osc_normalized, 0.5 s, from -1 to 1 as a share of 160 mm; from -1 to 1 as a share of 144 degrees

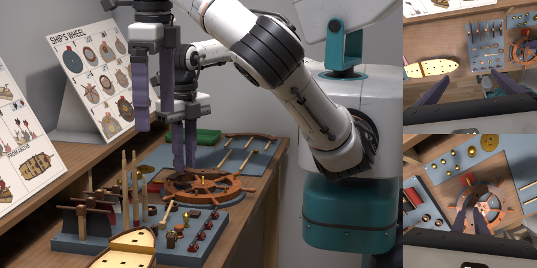R 430 -58 76, -1 -1 -100, -57 -82 1, 23. L 380 290 289, 0 0 -100, 0 -100 0, 128. Base. Camera 1 1392 584, 25 -93 -27, -97 -26 -1

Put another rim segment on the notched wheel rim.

[0.031, 0.211, -0.114, 0.000, -0.001, 0.026, 1.00, 0.000, 0.000, 0.000, 0.000, 0.000, 0.000, -1.00, 0.000, 0.000, 0.000]
